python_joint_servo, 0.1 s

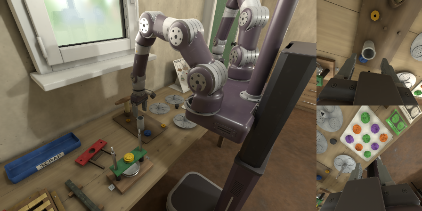R joints 37 4 27 132 0 17 1, 248 -327 273, 0 0 -100, -60 -80 0, 42. L joints -4 41 30 91 0 18 10, 443 162 137, 0 0 -100, 11 -99 0, 67. Torso joints 825. Base. Camera -144 662 666, 56 -63 -53, -74 -67 1
right.servo_j([0.638, 0.061, 0.474, 2.310, 0.000, 0.300, 0.009])
right.gripper.move(0.042)
left.servo_j([-0.070, 0.711, 0.524, 1.591, 0.004, 0.310, 0.172])
left.gripper.move(0.067)
torso.move(0.825)
base.move(0.000, 0.000, 0.000)

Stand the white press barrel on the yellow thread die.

right.servo_j([0.636, 0.063, 0.474, 2.309, -0.001, 0.301, 0.012])
left.servo_j([-0.067, 0.737, 0.528, 1.572, 0.007, 0.298, 0.165])
